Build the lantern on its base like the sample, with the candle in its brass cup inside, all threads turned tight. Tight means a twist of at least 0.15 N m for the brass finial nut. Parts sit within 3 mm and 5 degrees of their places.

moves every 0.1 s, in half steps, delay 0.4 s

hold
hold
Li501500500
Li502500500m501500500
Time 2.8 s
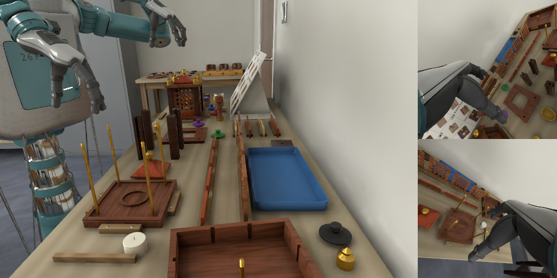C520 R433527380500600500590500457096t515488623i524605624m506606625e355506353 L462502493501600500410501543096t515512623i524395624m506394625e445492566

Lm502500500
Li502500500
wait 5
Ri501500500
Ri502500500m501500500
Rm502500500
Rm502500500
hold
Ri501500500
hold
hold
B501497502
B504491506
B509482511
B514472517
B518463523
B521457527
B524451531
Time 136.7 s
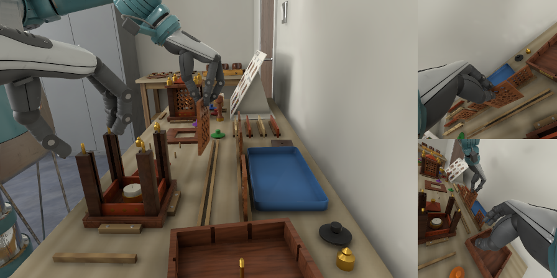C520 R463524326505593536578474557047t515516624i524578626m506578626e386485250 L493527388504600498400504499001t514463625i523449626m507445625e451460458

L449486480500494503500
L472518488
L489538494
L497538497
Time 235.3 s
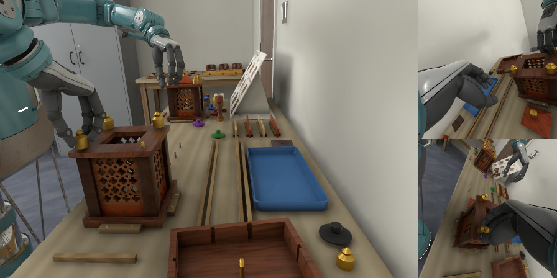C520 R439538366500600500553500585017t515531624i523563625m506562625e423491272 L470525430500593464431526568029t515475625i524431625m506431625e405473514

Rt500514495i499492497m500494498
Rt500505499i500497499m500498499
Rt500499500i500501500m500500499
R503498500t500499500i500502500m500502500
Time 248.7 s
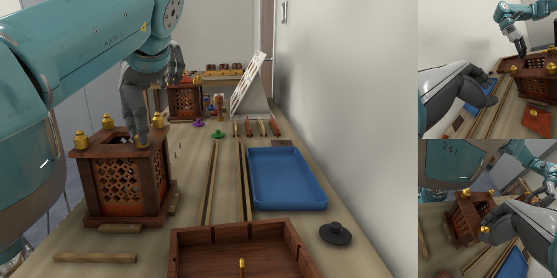C520 R467538363501600499456502590017t516531624i524562625m506563625e445512287 L470525430500593464431526568029t515475625i524431625m506431625e406500516

R500502500501550501500
R501502499503574500500
R501502499501592499500
R501502499500598500500
R503502500500600500500
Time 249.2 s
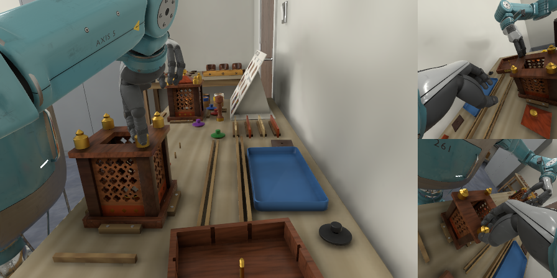C520 R467538363500600499467501594017t515531624i524562625m506564625e444512285 L470525430500593464431526568029t515475625i524431625m506431625e406500516

R501502499500602500500
R501502499500602500500
R501502499500600500500
R501502499500602500500e538472556
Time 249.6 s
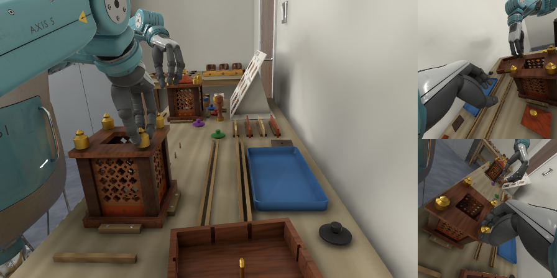C520 R467538364500600499526501597016t514532624i524562625m506564625e438511276 L470525430500593464431526568029t515475625i524431625m506431625e406500516

R501502499500602500500t502516495m500491497
R501502499500600500500e540450578
R501502499499588501500e529426572
R500502497497570500500e516422562
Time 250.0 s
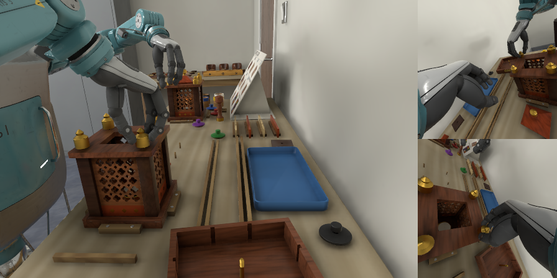C520 R467538364500600500583500556016t515532623i524562625m506564625e440506279 L470525430500593464431526568029t515475625i524431625m506431625e406500516

R500502497499540499500
R500502497500516500500e501480513
hold
hold
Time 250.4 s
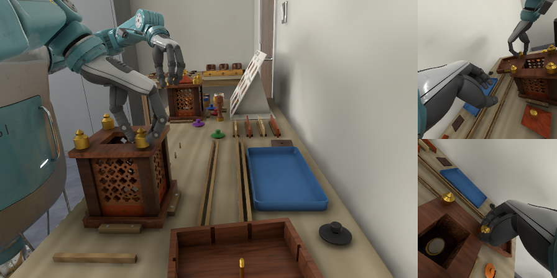C520 R467538364500600500600500491017t515531624i524562625m506563625e448496293 L470525430500593464431526568029t515475625i524431625m506431625e406500516

hold
Rt500509498i499495499m500496499
R500500497t501500500i500499500m500499500e496486499
Rt500499500i500501500m500501500e494480497
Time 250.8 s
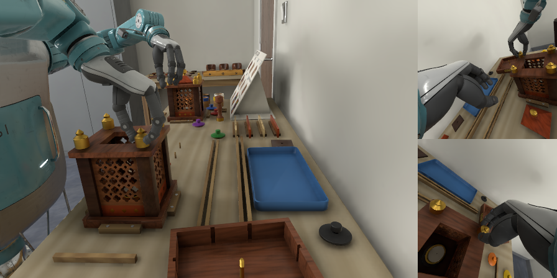C520 R467538364501600500596499472017t516531624i524562625m506563625e449489298 L470525430500593464431526568029t515475625i524431625m506431625e406500516

R499500499t500499500i500502500m500502500
Rt499499500i500503500m500503500e496486499
R500494500t499498500i500503500m500503500e493476499
R500478500t499497500e489462500
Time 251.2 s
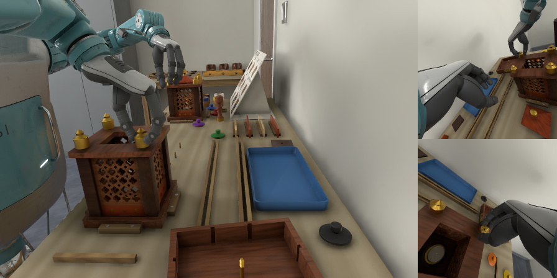C520 R467538364501600499596499472019t516529624i524563625m506563625e448488298 L470525430500593464431526568029t515475625i524431625m506431625e406500516

R500462500500498500500e486462497
R499448501500492500500i500501500m500501500e485466487
R499440501501482501500i500502500m500501500
R500456500501462501500t500499500m500501500
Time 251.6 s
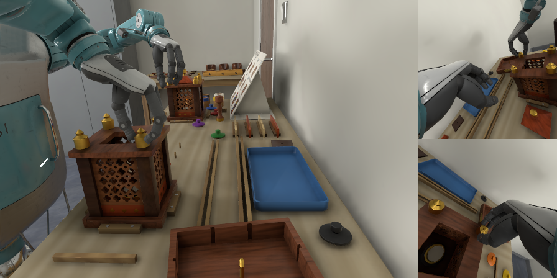C520 R467537364500600500596500472024t516527624i524566625m506567625e447484298 L470525430500593464431526568029t515475625i524431625m506431625e406499516

R501478501500444500500
R500496500500434500500m500501500
R500500500500432500500
R501502499500432500500
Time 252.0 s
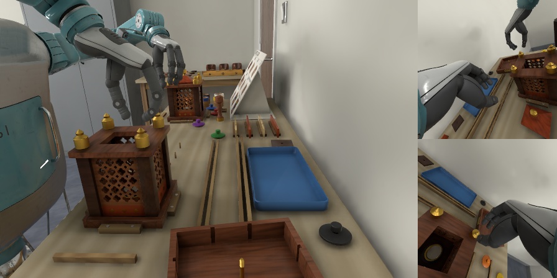C520 R467526364500600500598500481027t515526624i524568625m506568625e444477296 L470525430500593464431526568029t515475625i524431625m506431625e406500516

R500502500500430500500
R501502499500430500500
R500502500500430500500
R500502500500430500500
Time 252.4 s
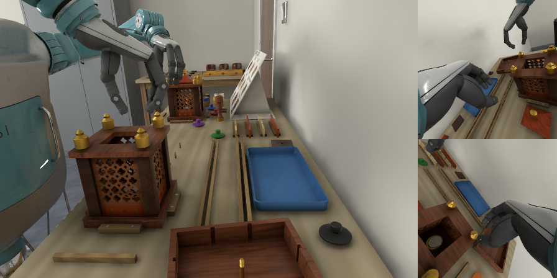C520 R467525364500600500596500528029t515525624i524569625m506569625e440482285 L470525430500593464431526568029t515475625i524431625m506431625e406500516

R501502501500430500500
R503502500500430500500
R501502499500430500500
R500502500500430500500
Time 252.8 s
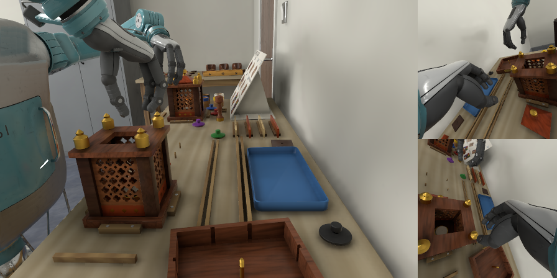C520 R467526364500600500571500570029t515525624i524569625m506569625e437490277 L470525430500593464431526568029t515475625i524431625m506431625e406500516

R500502500500430500500
R501502501500430500500
R500502500500430500500e525512537
R500502500500430500500
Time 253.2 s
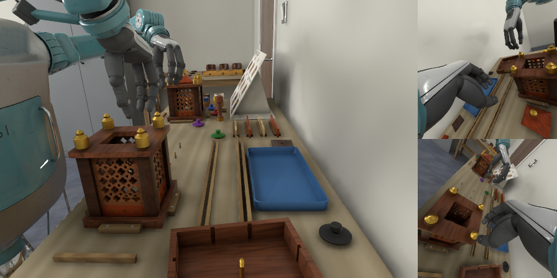C520 R467526364500600500529500596029t515525624i524569625m506569625e437496276 L470525430500593464431526568029t515475625i524431625m506431625e406500516

R500502500499430499500
R501504501499430499500e528502551
R501502501500430500500
R501500501500430500500e525490560
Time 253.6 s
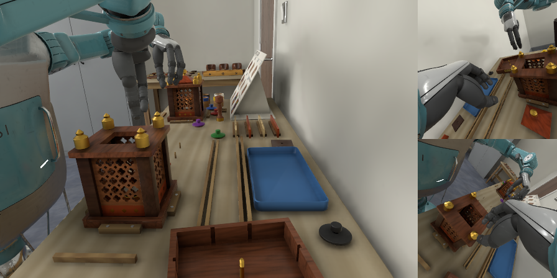C520 R467526364499600500479500598029t515525624i524569625m506569625e442501282 L471525430500593464431526568029t515475625i524431625m506431625e406500516

R500502500500432500500
R500502500499434499500
R500502500499438499500e514476551
R501500501500452500500e507462535
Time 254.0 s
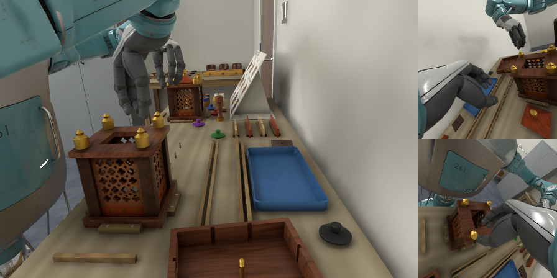C520 R467527364499600500434499575029t515525624i524569625m506569625e448502292 L471525430500593464431526568029t515475625i524431625m506431625e406500516

R500500500500468500500e503466523
R500500500500482500500
R500500500499492499500
hold
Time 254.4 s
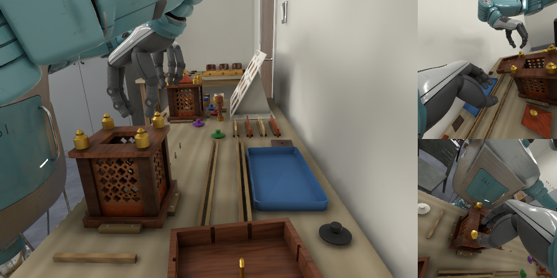C520 R468527364500600500408500538029t515525624i524569625m506569625e452499304 L471525430500593464431526568029t515475625i524431625m506431625e406500516

hold
hold
hold
R501502499 L500502500
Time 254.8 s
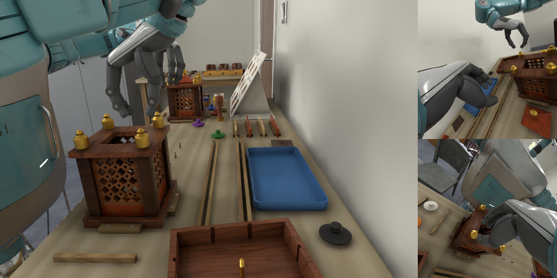C520 R467527364500600499404500527029t515525624i524569625m506569625e452495307 L470525430500593464431526568029t515475625i524431625m506431625e406499516

Re497494500 Le497494500
hold
Re496488501 Le497484500
Re496488501 Le497480500
R501500501e493484501 Le496474499
Re491486503 L500502500e496474499
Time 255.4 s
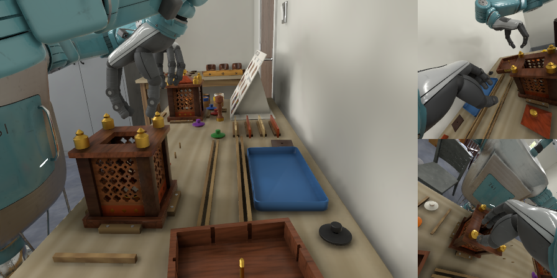C520 R468527364500600499404500527029t515525624i524569625m506569625e452494307 L470525430500593464431526568029t515475625i524431625m506431625e406499516

Re490484504 Le496470499
R500502500e490482504 Le496468499
Re490480504 L500502500e496466499
Re490478504 Le499464499
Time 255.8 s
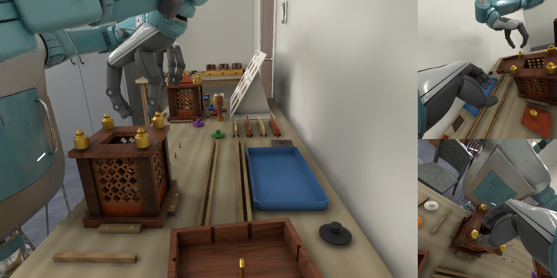C520 R468527364500600499404500528029t515525624i524569625m506569625e451492307 L470525430500593464431526568029t515475625i524431625m506431625e405495516

Re490478504 Le499464499
Re490480504 Le499466499
Re490480504 Le500466497
Re491480506 Le500466497
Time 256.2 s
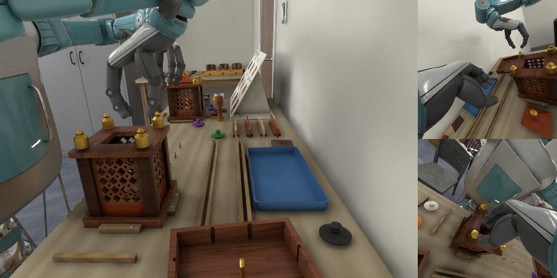C520 R468527364500600499404500527029t515525624i524569625m506569625e449488308 L470525430500593463431526568029t515475625i524431625m506431625e404489516

Re491480506 Le503468497
Re491482506 Le503470497
Re491482506 Le503470497
Re490482507 Le503470497
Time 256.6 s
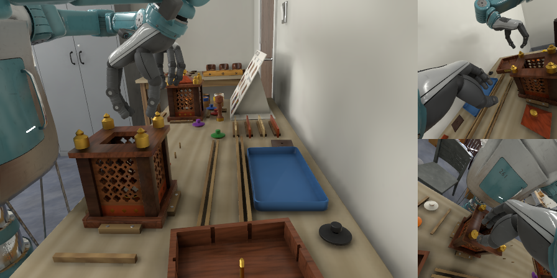C520 R468527364500600499404500527029t515525624i524569625m506569625e447484309 L471525430500593463431526568029t515475625i524431625m506431625e404481515

Re490478510 Le504468496
Re490474510 Le506464494
Re490476510 Le506464494
Re490476510 Le507464493
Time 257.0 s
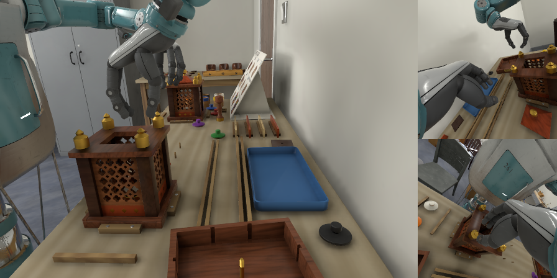C520 R468527364500600499404500527029t515525624i524569625m506569625e445480311 L471525430500593463431526568029t515475625i524431625m506431625e405475514

R500500500e491476511 Le507466493
Re491476511 Le507468493
Re491478511 Le507470493
R500498500e491478511 Le507472493
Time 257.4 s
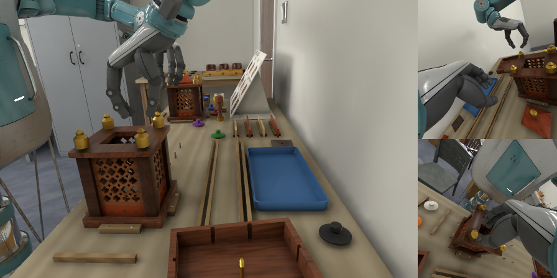C520 R468527364500600499404500527029t515525624i524569625m506569625e443475313 L470525430500593463431526568029t515475625i524431625m506431625e406468513

Re493482510 Le506478494
Re494486508 L500498500e503484497
Re497490506 Le501488499
Re497492503 Le501490499
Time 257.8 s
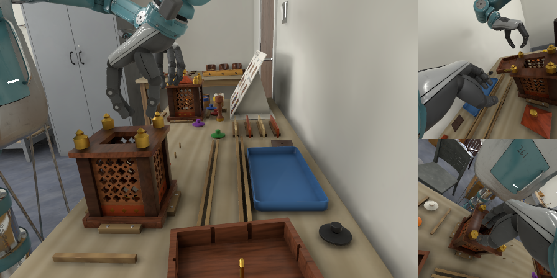C520 R468527364500600499404500527029t515525624i524569625m506569625e441470316 L470525430500593463431526568029t515475625i524431625m506431625e408461512

R500498500
Re499496501 Le500496500
hold
hold
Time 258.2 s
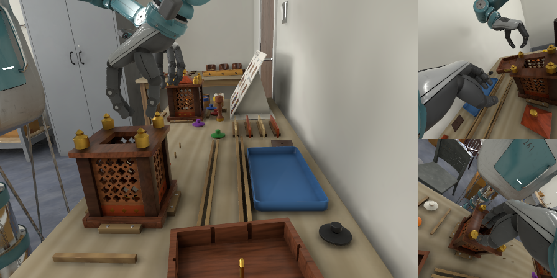C520 R468527364500600499404500527029t515525624i524569625m506569625e440467318 L470525430500593463431526568029t515475625i524431625m506431625e409458511

hold
hold
R500500500500494500500t500497500i500503500m500503500 L494500494503496500500t500502500i500498500m500498500
R500502500500488500500t500496500i500504500 L486502486506494500500t500504500i500497500m500497500
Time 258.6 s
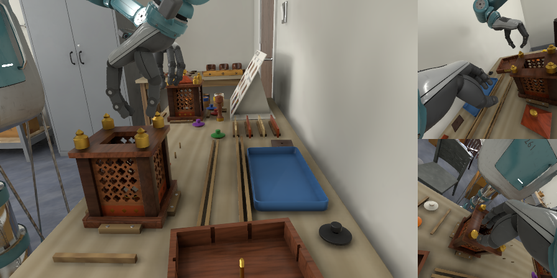C520 R468527364500600499404500527029t515525624i524569625m506569625e440466318 L470525430500593463431526568029t515475625i524431625m506431625e409457511

R500502500500486500500 L483502480506494500500t500503500m500497500e517474492
R500502500501486499500 L482502476507494501500e509496494
R500502500501482499500m500501500 L474506467508492503500e499530499
R500504500500476500500 L468506459511488500500e497542500
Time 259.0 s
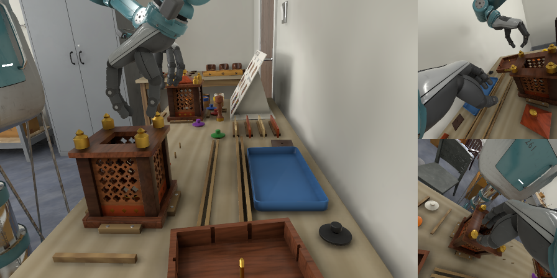C520 R468527364500600499403500525031t515524624i524570625m506570625e440466318 L470525429500594465430525567031t515476625i524430625m506430625e410456510

R500508500500472500500 L465508456514484500500e506548492
R503504500500472500500 L465504447514482500500
R501506501500474500500 L450510429520478503500
R500506500500478500500 L437514413524474505500
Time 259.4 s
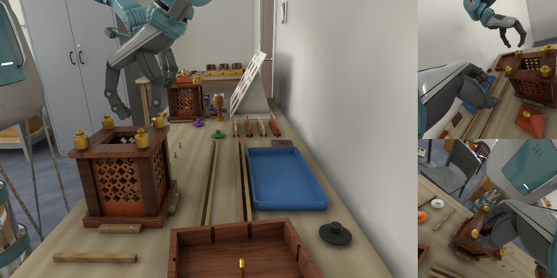C520 R468528364500600500401500513036t515521624i524573625m506572625e440466321 L465526424501595470427521565035t515478625i524428625m506428625e412455509

R500504500500486500500 L432512407525472506500
R501502499500494500500 L436512414524474505500e595560374
R500500500 L448510433520480503500e573544383
L465506456514486503500
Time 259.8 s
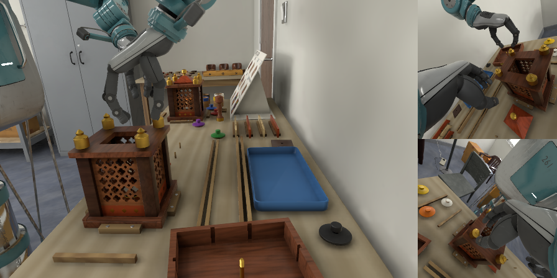C520 R468529364500600500400500494036t515521624i524573625m506572625e440466327 L455528411503598483418512556035t515478625i524428625m506428625e416465505

L480504477508492503500
L492502491504496501500
L499502499
hold
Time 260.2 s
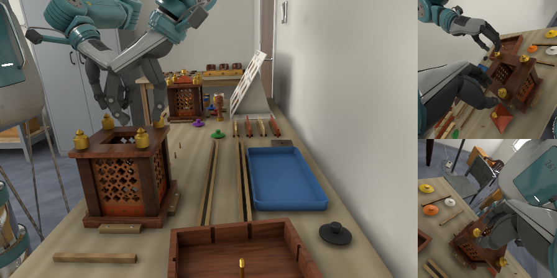C520 R468529364500600500401500489036t515521624i524573625m506572625e440466328 L444530396501600497410502543035t515478625i524428625m506428625e434477482

hold
R500502500 Lt500498500
R500508500t500502500i500498500m500498500 L500508500t500497500
R500518500t500505500i499498500 L500516500t500492499i500502500m500503500
R500528497t500502500i500498500 L500524500t500497500m500502500
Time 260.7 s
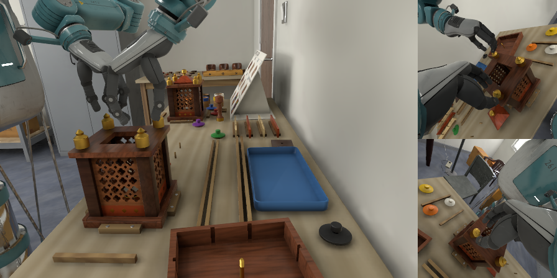C520 R468529364500600500401500489036t515521624i524573625m506572625e440466328 L442531394500600500408500540035t515478625i524428625m506428625e437479475

R500534497t500502500i500499500m500499500 L500528500t500496499
R501530499t501509498i500495499m500495499 L499526501t501491498i499505499m500504499
R500524500t500501500i500499500m500499500 L499520501t500500499i500500501m500501500
R500514500t500507499i499496500m500497499 L501512501t500496499i500502500m500502499
